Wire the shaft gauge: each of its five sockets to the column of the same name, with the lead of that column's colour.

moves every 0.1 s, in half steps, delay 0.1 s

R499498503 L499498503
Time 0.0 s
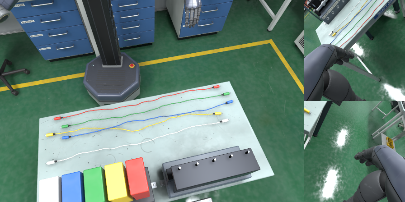C561 R319685399500600500499500400096t515488623i521606624m504606625r487607622l472604602e299685480 L547690475500600500501500600096t515512623i521394624m504394625r487393622l472396602e515691544

B503502501
B509506504
R502500499 B518512508
L504504495 B527519513
B535525516
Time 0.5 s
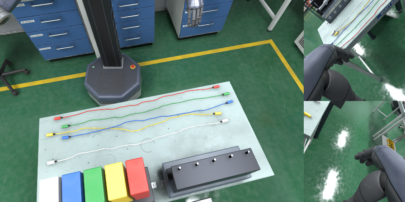C561 R323685393500600500501500400096t515488623i521606624m504606625r487607622l472604602e302685475 L551689473500600500499500600096t515512623i521394624m504394625r487393622l472396602e517690542

B541529519
B546533522
B550536524
B553537525
B554538525
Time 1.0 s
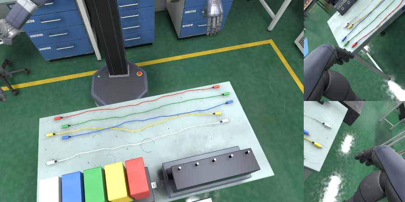C561 R354685362500600500509500400096t515488623i521606624m504606625r487607622l472604602e324685444 L573690460500600500491500600096t515512623i521394624m504394625r487393622l472396602e533691527

B553538525
B551537524
B548534523
B543530520
B537525517
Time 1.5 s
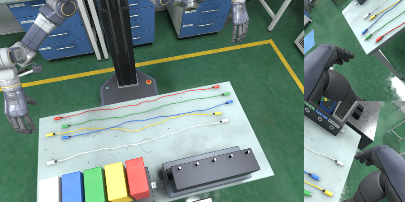C561 R391685329500600500518500402096t515488623i521606624m504606625r487607622l472604602e353685408 L601690447500600500482500598096t515512623i521394624m504394625r487393622l472396602e554691510

B529520514
B521515510
B513509506
hold
hold
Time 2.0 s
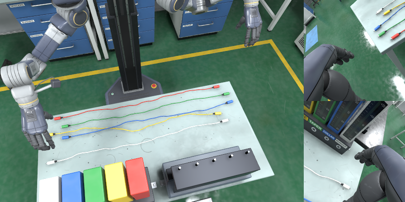C561 R408685316500600500522500403096t515488623i521606624m504606625r487607622l472604602e369685391 L613690443500600500478500597096t515512623i521394624m504394625r487393622l472396602e565691503

hold
hold
hold
hold
hold
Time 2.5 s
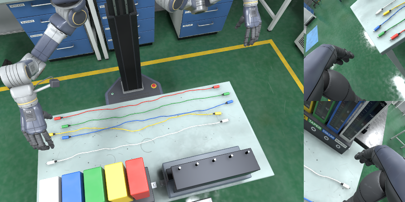C561 R407685316500600500522500403096t515488623i521606624m504606625r487607622l472604602e369685391 L612690443500600500478500598096t515512623i521394624m504394625r487393622l472396602e565691502

hold
hold
hold
hold
Li499500500m500510500r500504501
Li497500500m500534493r500524499l501512505
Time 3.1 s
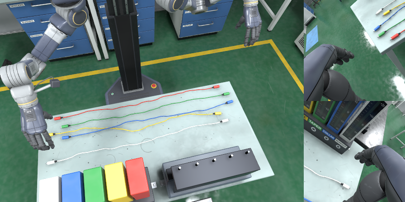C561 R407685316500600500522500403096t515488623i521606624m504606625r487607622l472604602e369685391 L612690443500600500478500598096t515512623i521394624m504394625r487393622l472396602e565691502

Li495500500m501554471r501558481l504543504
Li495500500m502548457r502558455l507562480
Lm502525463r502536451l505548456
Lm501507481r501510469l502520458
Lm500502493r501501490l501502479
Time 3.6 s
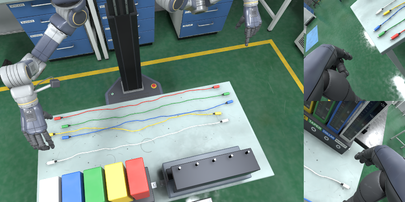C561 R407685316500600500522500403096t515488623i521606624m504606625r487607622l472604602e369685391 L612690443500600500478500598072t515512623i515395624m506456581r489460575l478462574e565691502

Lm500500495r501500498
Lm500500496r501500498l501500498
Lr500500498
Lr500500498l500500498
Lr500500498
hold
Ri498500500m500487500r500495501 Ll500499499
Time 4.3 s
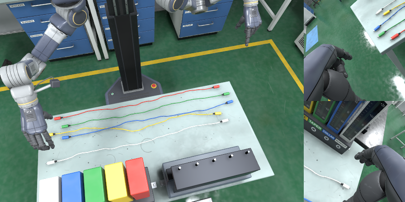C561 R407685316500600500522500403096t515488623i521606624m504606625r487607622l472604602e369685391 L612690443500600500478500598072t515512623i515395624m506456574r490461568l479462561e565691502

Ri496500500m500461491r500472499l501485506 Lr500499499
Ri495500500m501444468r501440477l505454502
Rm502455454r502443452l507438477
Ri498500500m502479461r505469448l506455454
Rr502494470l504484459
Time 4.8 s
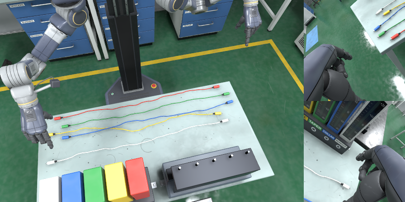C561 R407685316500600500522500403073t515488623i516604624m505548594r489546598l474555602e369685391 L612690443500600500478500598072t515512623i515395624m506456574r490460566l479461560e565691502

Rr500499493l500499480
Rr500500498l501500497
Rr500500498l501500497
hold
Rl500500498
Rl500500499
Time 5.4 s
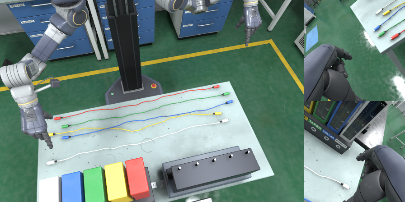C561 R407685316500600500522500403072t515488623i515606624m506544575r490540567l479539560e369685391 L612690443500600500478500598072t515512623i515395624m506456574r491460566l479461560e565691502

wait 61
L499502503
L499512503501500497500e489504508
L497524504499498494500e475506517
L496536505497498490500e462512522
L490546503498500488500e451514528
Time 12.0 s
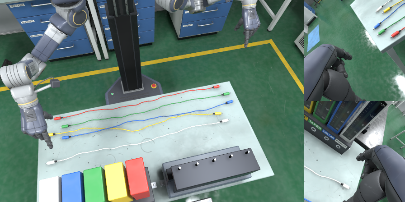C561 R407685316500600500522500403072t515488623i515606624m506544575r490540567l479539559e369685391 L612694443503600500477501597072t515512623i515395624m506456574r491460566l479461560e562691504

L484552499497500486500e442514528
L479554495494500485500e432518526
L474554489492502484500e427518525
L469550480486502482500e423518520
L466540473484502481500e421520512
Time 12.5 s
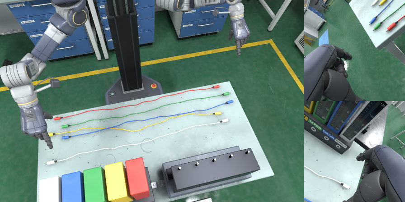C561 R407685316500600500522500403072t515488623i515606624m506544575r490540567l479539559e369685391 L607708441517598495478509597072t515512623i515395624m506456574r491460566l479461560e546696511

L463528468482502482500e426518505
L464518465480502483500e433516501
L468506465481500485500e442514497
L474498468484500486500e452512494
L480494474486500490500e462508493
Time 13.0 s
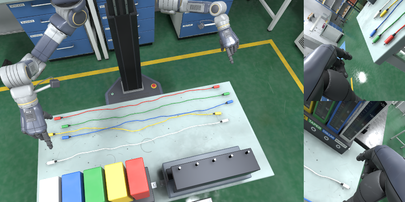C561 R407685316500600500522500403072t515488623i515606624m506544575r490540567l479539559e369685391 L599713430532592478482528594072t515512623i515395624m506456574r490460566l479461560e526700513

L486494482489498492500e474506493
L494496492e487504498
L497498499497500499500e497502499
hold
L501500502
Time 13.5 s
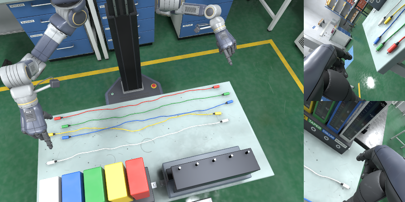C561 R407685316500600500522500403072t515488623i515606624m506544575r490540567l479539559e369685391 L596712427537589473483536592072t515512623i515395624m506456574r490460566l479461560e520702512

hold
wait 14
L498500501
L495502498498500501500
L492506493496500505500
L487510489494498510500
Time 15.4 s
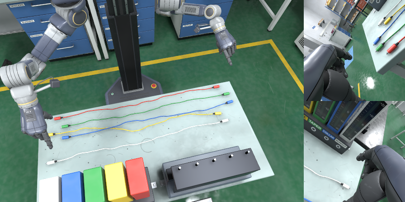C561 R407685316500600500522500403072t515488623i515606624m506544575r490540567l479539559e369685391 L596713426537589472483536592072t515512623i515395624m506456574r490460566l479461560e520702511

L482512482492498511500e485516481
L476512476489498513500e482522473
L473510469488498515500e483524471
L467508463487498518500e482526466
L465504455483498520500e480528461
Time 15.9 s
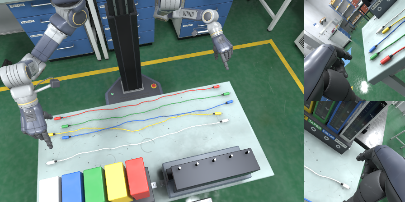C561 R407685316500600500522500403072t515488623i515606624m506544575r490540567l479539559e369685391 L590716420527590465477541588072t515512623i515395624m506456574r490460566l479461560e516707506

L464500449480498522500e481530456
L462492441479500520500e482530448
L462482436477500521500e486530442
L464470431474502520500e489530436
L466458425473504518500e494530429
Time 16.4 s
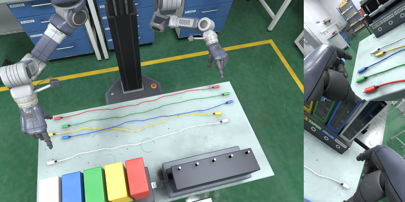C561 R407685316500600500522500403072t515488623i515606624m506544575r490540567l479539559e369685391 L579714404511585449467552579072t515512623i515395624m506456574r490460566l479461560e511715493

L469444424473504517500e500528423
L472430424472504515500e508526419
L473416426472506512500e516522417
L477404431472508508500e525518415
L479394439471508504500
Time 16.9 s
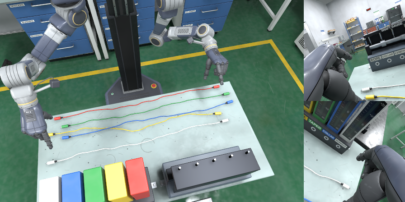C561 R407685316500600500522500403072t515488623i515606624m506544575r490540567l479539559e369685391 L570697382496570429462565566072t515512623i515395624m506456574r490460566l479461560e512722472

L480388445473508500500
L478382453476510497500e557502419
L479380464477510491500e570494427
L478384475482508487500e579486436
L470388482485508483500e583478443
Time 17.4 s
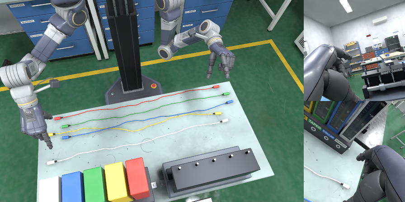C561 R407685316500600500522500403072t515488623i515606624m506544575r490540567l479539559e369685391 L564666366490552415468579552072t515512623i515395624m506456574r490460566l479461560e526723450

L468398487487506480500e590470453
L467410493492504477500e596462463
L467424497498502474500e600454475
L466438500501500472500e600446488
L468456499506498472500e598442501
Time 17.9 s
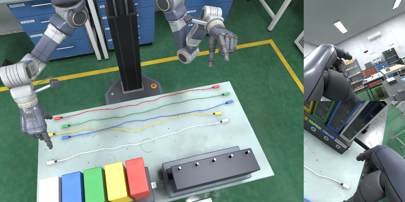C561 R407685316500600500522500403072t515488623i515606624m506544575r490540567l479539559e369685391 L556639362496546411487588546072t515512623i515395624m506456574r491460566l479461560e552714437

L472474499508496473500e595436514
L476488497511494474500e590432525
L479502495514494479500e583426533
L483516493514494488500e573424541
L487530489516494496500e564424545
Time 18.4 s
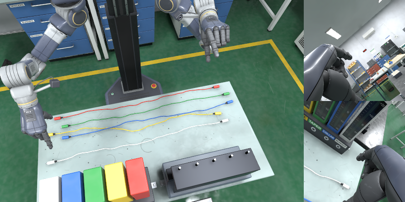C561 R407685316500600500522500403072t515488623i515606624m506544575r490540567l479539559e369685391 L549633361512553416506584554072t515512623i515395624m506456574r490460566l479461560e577695442

L494540488519494501500e554422548
L503550492521494505500e544422554
L512556496520492508500e535426554
L521560501520488508500e527426551
L530562505522486507500e520426551
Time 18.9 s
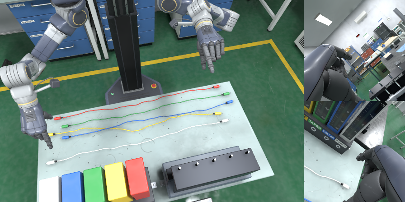C561 R407685316500600500522500403072t515488623i515606624m506544575r490540567l479539559e369685391 L549646358516567428501573568072t515512623i515395624m506456574r490460566l479461560e591674456

L534562509520484508500e513430547
L539560514518482509500e509438543
L541556517517482507500e504440538
L541552522515482508500e499442537
L540546524514482506500e498450530
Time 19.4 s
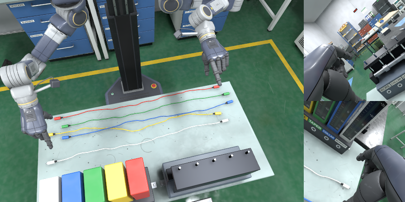C561 R407685316500600500522500403072t515488623i515606624m506544575r490540567l479539559e369685391 L559664361521580444485559579072t515512623i515395624m506456574r490460566l479461560e595656469

L535540524512484505500e496460522
L532534522509486504500e496462522
L528528519509488504500e497466520
L523522518508490503500e497474511
L515514515505492502500e498484505
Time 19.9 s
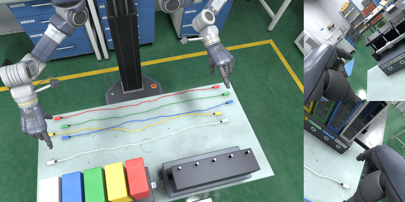C561 R407685316500600500522500403072t515488623i515606624m506544575r490540567l479539559e369685391 L568675367524587457470549582072t515512623i515395624m506456574r490460566l479461560e593645477

L507508510e499494503
L503502505e499494503
Le500498500
hold
hold
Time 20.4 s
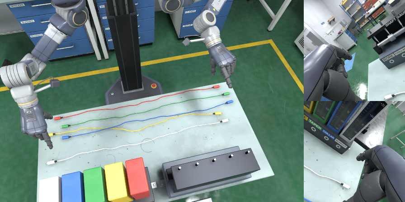C561 R407685316500600500522500403072t515488623i515606624m506544575r490540567l479539559e369685391 L571677369525588460467547582072t515512623i515395624m506456574r490460566l479461560e593642478

hold
hold
hold
L499498503
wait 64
R496508497498498505500t500502501i500498501 L503510496504500495500t500498501i500506502
R494520492496498513500t500510502i500490502 L508526489511500490500t500490502i500516502
R488538486492496524500t500512501i500488501 L515546476518500482500t500488501i500516501
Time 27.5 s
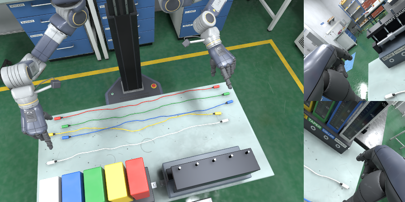C561 R406687316497600499523500403070t515489623i515604624m506544575r490540567l479539559e369685391 L571679368527588462468546583069t515511623i515398625m506456574r490460566l479461560e593642477

R484552479490494532500t500513501i500489500 L520564465526500475500t500487501i500511500e513488417
R480566474486494539500i500494499 L525580458532502470500i500510500e508488399
R478572471485492544500i500491499 L528586454534502466500i500512500e500500387
R476574472486492546500t500503498i500489500 L528590454534500466500t500497498i500511500e494512384
R476576472486492546500t500507499i500489500 L528590454534500466500t500493499i500512500e486516386
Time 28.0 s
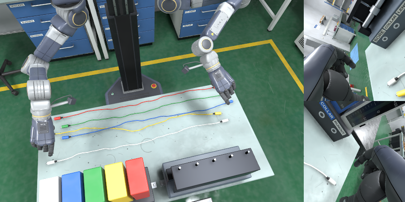C561 R400703308463592488529499404045t515504625i515585625m506544575r490540567l479539559e370690395 L579699358549586486479528594042t515496625i515421626m506456574r490460566l479461560e595641454

R476574472485492544500t500510500i500488500 L527588457534502466500t500490500i500512500e474524390
R480574474485492541500t500511500i500488500e510526515 L524586460533502467500t500489500i500506500e469532401
R484566481489494535500t500510500i500489500 L517574471527502474500t500489500i500504500e471536418
R491554491490496528500t500509500i500495500e508506507 L509560482519502481500t500490500e473530440
R496544500493496517500t500510500i500497500e511520512 L503548494513500486500t500490500e479528459
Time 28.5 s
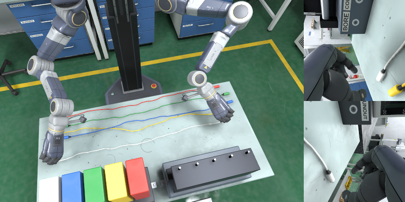C561 R394722301433570475536500407022t515518625i515567626m507544575r490540567l479539559e372696400 L586722348572569508485504599022t515481625i515433626m506456574r490460566l479461560e589648427

R499530503495498512500t500503499i500494498m500500499r500500499e514520510 L500532500509500491500t500491498i501511497m500500499r500500499l500500499e484520474
R501516502t501515496i502482494m500500497r500500497l500501498 L499516503t500498500i500501500m501500500l501500500
Rt500502500i500499500m499500500r500500499l500501500 Lt500499500m500500501l501500500
R499498503t501511498i501494499m500500499r500501499l500500499 Li499495501m500500501l500500501
Rt499497502i498510503m500500502r500500501l500500502
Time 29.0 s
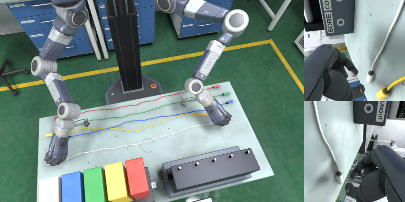C561 R394728300429564472537500407006t516530623i516558624m506543573r490540565l479539558e374699402 L587728348576564512485500599013t515473624i515435626m506456575r491460566l479461559e586652421

Rm500500501
hold
R499498503
Rt500499500
Ri500501500
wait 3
R499502503500504500500 L499504503499496498500
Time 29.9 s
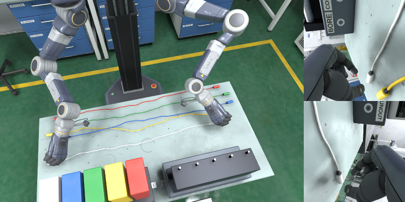C561 R393727301429564472537500407011t515528624i515565625m506544574r490540566l478539560e374699402 L587727348575565512485500599013t515473624i515435626m506456575r491460566l479461560e586652421

R500506500500510500500 L499510503499492498500
R499512498500516500500 L500516500500488500500
R499514498500518500500 L502518499500488500500
R499518498500514500500 L500520500500492500500
R500520500498508501500 L499518503
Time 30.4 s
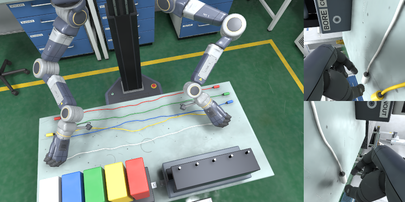C561 R393730300426564480527500404011t515528624i515565625m506544574r490540566l478539560e377700399 L587731348575564518477500597013t515473624i515434626m506456575r491460566l479461560e584656418

R499520503 L500516504
R500518504 L499514503
hold
R500502500 Lt500499500
hold
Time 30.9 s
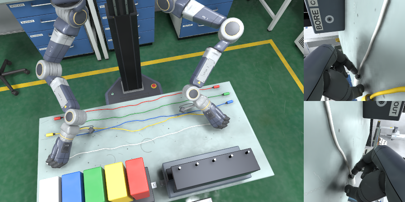C561 R393735300425564482523500403011t515528624i515565625m506544574r490540566l478539560e379701399 L587735348574564519476500597013t515473624i515435626m506456575r491460566l479461560e583659417

hold
R499498503 Lt501499500
Rt501500500i500501500
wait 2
R500498500 Li500499500
hold
Lt502499500
Rt501500500
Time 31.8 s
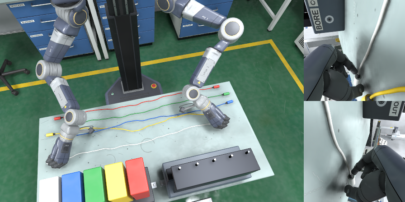C561 R393735300425564482523500403012t515528624i515566625m506544574r490540566l478539560e379701399 L587735348574564519476500597012t514472624i515434625m506456575r491460566l479461560e583659417

hold
L499498503
L499496503
L501496502t502499500
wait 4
L501498502
Lt500500501
Lt499501500
Rt501501499
hold
